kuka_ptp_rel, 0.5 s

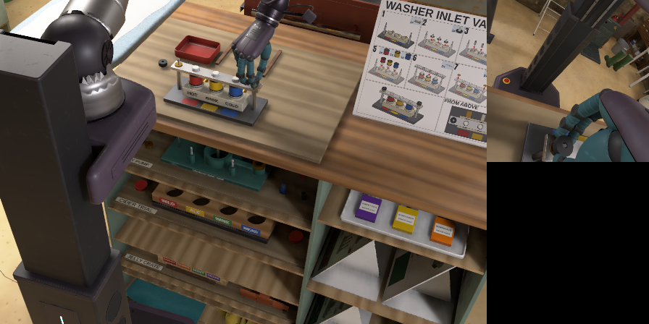R joints -6 83 -64 66 -126 -101 -28, 485 -199 1002, 0 -1 -100, -91 42 -1, 16, tips 14 29 124, 25 59 126, 7 60 125, -10 41 57, -22 41 51. Torso joints 881. Base. Camera -692 -507 1856, 71 20 -68, 29 -96 3

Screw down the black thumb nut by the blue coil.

PTP_REL {A1 6.01, A2 -7.22, A3 6.21, A4 15.40, A5 22.60, A6 9.13, A7 38.74}
GRIP(1.1)
SET_thumb({thumb_x 0.9, thumb_y 0.7, thumb_z 0.3})
SET_ring({ring_x -0.4, ring_y 1.1, ring_z -1.1})
SET_torso({t1 1.5})
